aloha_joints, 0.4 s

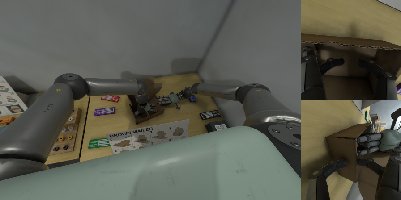R joints 53 51 -95 72 -26 50 21, 487 -175 840, -3 91 -42, -10 42 90, 21, tips 0 -18 128, 23 101 131, 0 20 130, -23 102 130. L joints 77 2 -114 82 -64 -10 93, 450 -35 815, 0 -1 -100, -22 98 -1, 30, tips 0 25 129, 23 -95 135, 0 -23 130, -23 -104 128. Torso joints 827. Base. Head -12 58. Camera 123 -17 1539, 52 -11 -85, -21 -98 0
[1.346, 0.033, -1.985, 1.429, -1.116, -0.168, 1.625, 0.24, 0.000, 0.025, 0.129, 0.023, -0.095, 0.135, 0.000, -0.023, 0.130, -0.023, -0.104, 0.128, 0.925, 0.882, -1.662, 1.265, -0.459, 0.867, 0.370, 0.17, 0.000, -0.018, 0.128, 0.023, 0.101, 0.131, 0.000, 0.020, 0.130, -0.023, 0.102, 0.130, 0.827, 0.000, 0.000, 0.000, -0.207, 1.011]

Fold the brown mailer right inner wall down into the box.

[1.346, -0.019, -2.013, 1.369, -1.102, -0.136, 1.624, 0.23, 0.000, 0.024, 0.129, 0.023, -0.101, 0.131, 0.000, -0.023, 0.130, -0.023, -0.102, 0.129, 0.929, 0.891, -1.658, 1.284, -0.463, 0.859, 0.377, 0.00, 0.000, -0.004, 0.121, 0.023, 0.091, 0.139, 0.000, -0.004, 0.115, -0.023, 0.093, 0.137, 0.824, 0.000, 0.000, 0.000, -0.207, 1.011]
